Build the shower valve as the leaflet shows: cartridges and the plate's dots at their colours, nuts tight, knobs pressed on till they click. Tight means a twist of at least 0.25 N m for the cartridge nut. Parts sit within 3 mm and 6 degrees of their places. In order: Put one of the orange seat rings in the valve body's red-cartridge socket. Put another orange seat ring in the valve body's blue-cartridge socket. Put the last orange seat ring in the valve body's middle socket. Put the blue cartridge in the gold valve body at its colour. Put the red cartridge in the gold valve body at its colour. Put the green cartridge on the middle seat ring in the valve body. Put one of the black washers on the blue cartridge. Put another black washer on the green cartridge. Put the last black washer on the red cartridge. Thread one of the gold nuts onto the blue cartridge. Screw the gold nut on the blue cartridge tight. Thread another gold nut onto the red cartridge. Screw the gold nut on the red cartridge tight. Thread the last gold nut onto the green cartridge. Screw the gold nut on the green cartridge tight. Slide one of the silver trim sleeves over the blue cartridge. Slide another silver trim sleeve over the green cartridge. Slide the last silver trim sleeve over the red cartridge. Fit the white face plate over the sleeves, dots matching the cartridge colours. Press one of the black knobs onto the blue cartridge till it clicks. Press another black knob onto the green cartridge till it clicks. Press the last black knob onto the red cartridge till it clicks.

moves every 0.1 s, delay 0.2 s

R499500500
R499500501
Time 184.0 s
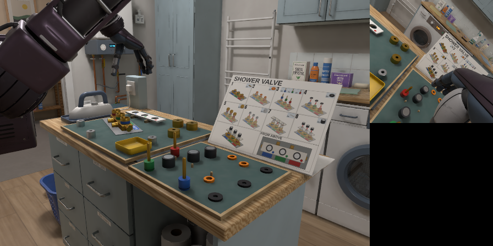C515 R461516447500600500576500565081t513490603i518589604m503590605r489590602l476588586e485460378

R499499504501497499500
R498498509502493497500
R497496515504488495500
R497495521506483493500e500501502
R496493526508478490500e500500502
R494491529509473487500e500501503
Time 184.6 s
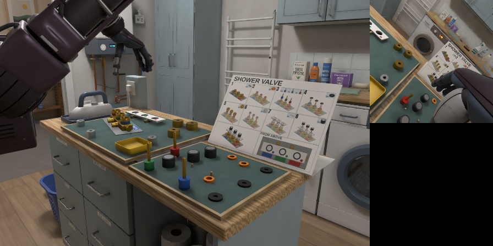C515 R461515452505600505565492576081t513490603i518589604m503590605r489590602l476588586e485461379

R491488532510468483500e501503504
R489486535511464478500e502505505
R485484535513461473500e502505505
R480483533514458468500e502505506
R474482530515454462500e503506506
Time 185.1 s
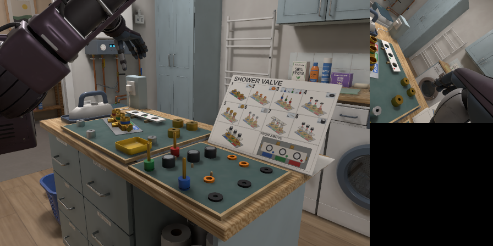C515 R458509469527591531509466593081t513490603i518589604m503590605r489590602l476588586e485462381

R470483526516452456500e503507507
R465486521518450451500
R461492513519450447500
R459499505521449443500
R459507497522449440500
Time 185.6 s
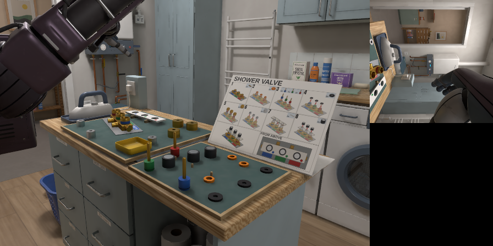C515 R443500482536548580417477551081t513490603i518589604m503590605r489590602l476588586e486465385

R462515490524448438500
R467522483526448436500
R476527479529448434500
R487530476530449435500
R498533475529449435500
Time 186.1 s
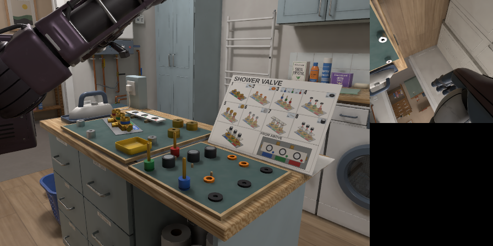C515 R424506477473497596430569482081t513490603i518589604m503590605r489590602l476588586e487468388

R509534476527450437500
R519534480524452439500e502501498
R528534483520454441500e502502499
R537532487516457443500e501501499
R543527491512461447500e501500499
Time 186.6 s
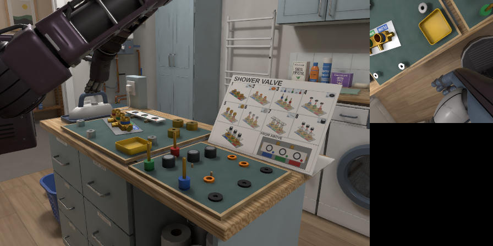C515 R428524464416531545539592510081t513490603i518589604m503590605r489590602l476588586e488469387

R547521494508464449500e501500499
R547514496504469453500e500500499
R546507498502473457500e500500499
R544502499501477461500e499499499
R539498500499482466500e500499499
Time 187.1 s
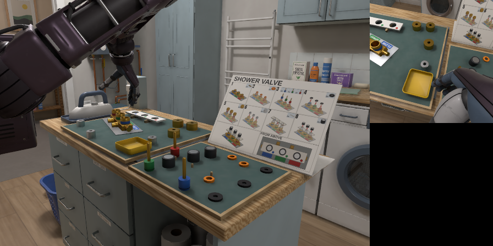C515 R453535460452587509575535557081t513490603i518589604m503590605r489590602l476588586e489470386

R532496501498486471500e500500500
R525495501498489477500
R518496501499492483500e500500500
R511496500499496489500
R504498500
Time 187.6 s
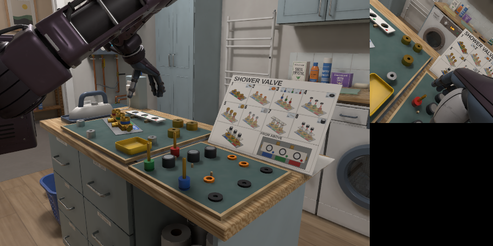C515 R470534460496600500567503574081t513490603i518589604m503590605r489590602l476588586e489469385

hold
hold
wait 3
R497499501
hold
hold
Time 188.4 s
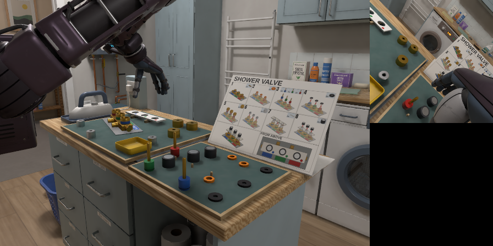C515 R472534460500600500566500575081t513490603i518589604m503590605r489590602l476588586e489469386

R499500500
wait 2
Ri499500500m500493500r500498500
Ri497500500m500474495r500479500l501492504
Ri496500500m501455478r501453487l503466504
Ri496500500m502456461r502449465l506447486
Rm501473463r502467457l505455465
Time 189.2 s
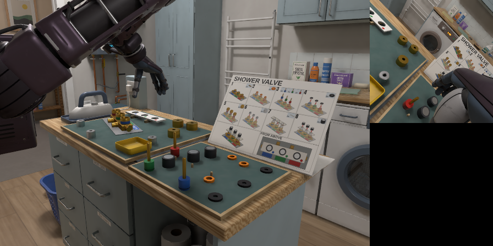C515 R471534460499600500566500575074t513490603i515589604m504563600r490568602l477577591e489469386

Rm500491478r501489468l503477463
Rm501498492r501498485l500497478
Rr500499495l500500493
R501501500t500506501i500494501r500500497l500501496
R508505499t500510499i500488495r500500498
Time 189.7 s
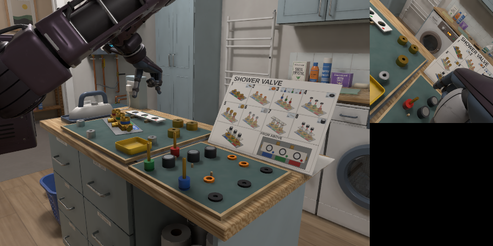C515 R471534460499600500566500575060t513489603i513588604m505536563r492534557l482532553e489469386

R519511499500501499500t500512494i500488491
R532519498500503500500t500513488i500491488
R542524498500504500500t500511488i500492489
R548528497500504500500t500507495i500500499
R549528497501504499500t500508499i501492498m500500498r500500499l501500498
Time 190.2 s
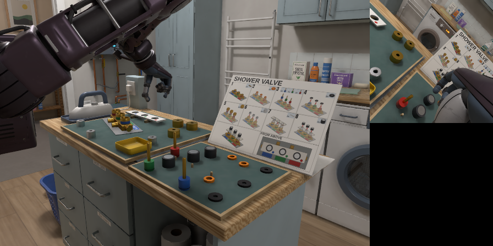C515 R486542459499600500569501572032t513508593i513569593m506536563r492534555l482533551e494475383

R549528496501504499500t500502498i500497498m499500500r500500501l501500500
R549528496500504499500t500505499i501494498m500500499r500500499l500500499
R550529497500504499500t501515494i502486493m500500498r500500498l500500498
R550529497500505499500t500502499i500498499m500501500r500501500l500500501
R550528497501505500500t500496499i499504500m500500501r500500501l500500501
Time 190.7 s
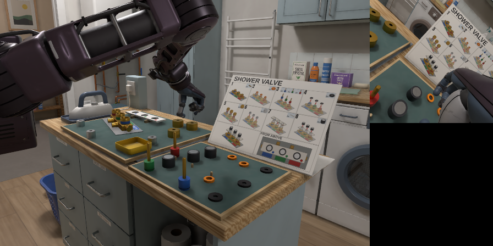C515 R509555457500600500573500568020t513516591i514562591m505536561r492534554l482533549e501487378

R550528497501504500500
R549528497501504499500i499505501m500500501
R549528497500504499500
R547527498500505499500
R543526498500504499500
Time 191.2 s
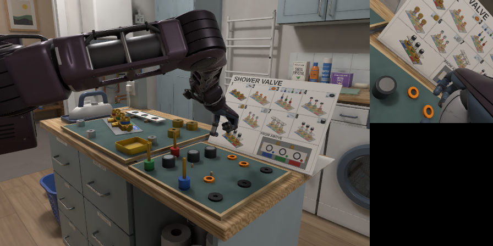C515 R536571455500600500579501562026t513513590i513566591m505537562r492534555l482533550e505500379

R529522499501503499500
R515517500
R504509501
R500503501
hold
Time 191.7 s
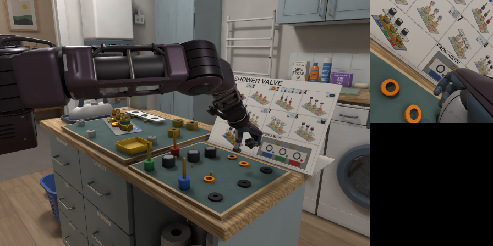C515 R547580454500600500581500559026t513512590i513566591m505537562r492534555l482533550e504510383

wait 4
R499498501
hold
hold
R499500500
R498507499
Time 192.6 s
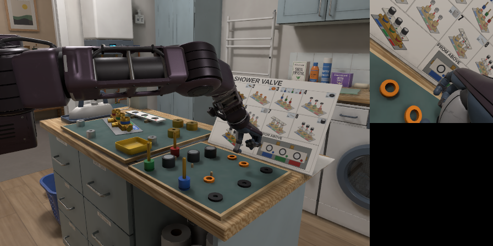C515 R548580455500600500581500559026t513512590i513566591m505537562r492534555l482533550e504510383

R498516498
R498523498
R499525499
R499520500
R498514500
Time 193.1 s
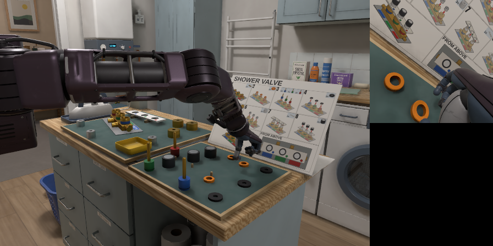C515 R547588454500600500581500559026t513512590i513566591m505537562r492534555l482533550e504515384

R498508500
R499505500
hold
R499503500499500500500t501500500
hold
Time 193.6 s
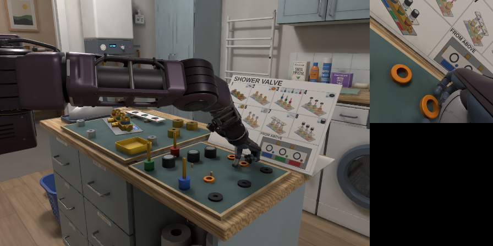C515 R547592454500600501581499559026t513512590i513566591m505537562r492534555l482533550e503518385

hold
Ri500501501
Rt501510500i501489501
Rt501511500
hold
Rt501506500i501495500
Rt499495500i500498499
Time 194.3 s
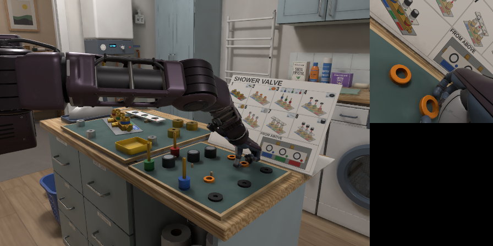C515 R548592455501600500581499559015t514521591i514559592m505537562r492534555l482533550e503518386

Rt499496499i501496498m500500497r500500498l501500498
hold
Rt500501499i501495499r500500497
Rt500502500i500496500m500500497l500500498
Rr500500498l500500498
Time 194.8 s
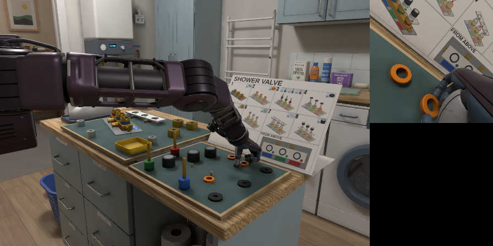C515 R548592455501600500581499559016t514518589i515557590m505537560r492534554l483533549e503518386

Rt500503500i500496500m500500497r500500498
Rt501503500i501495500m500500497r500500498l500500498
R498501499
R498500499
R498499499m500501499r500501498l500501499
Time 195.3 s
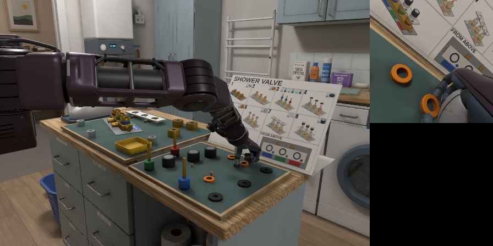C515 R548592454501600500581499559015t514520590i515557591m505537555r492533550l482533546e503518385

R498497499
R498494499
R499489500
R499482500r499501499l500501499
R499475500
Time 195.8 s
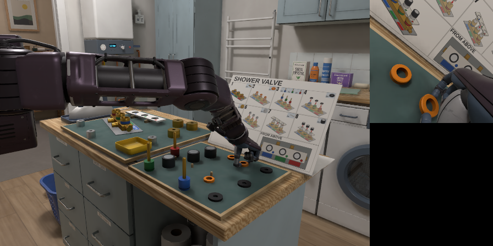C515 R547591454500600500581500559015t515520591i515557592m505538554r492534549l482534545e504516385

R498465500
R498457501
R499460500
R499471500
R499485500
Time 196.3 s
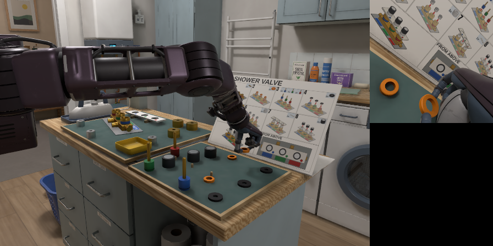C515 R547575454500600500581500559015t515520591i515557592m505538554r491535548l482535544e505507381

hold
hold
R498499500
hold
hold
R499497500
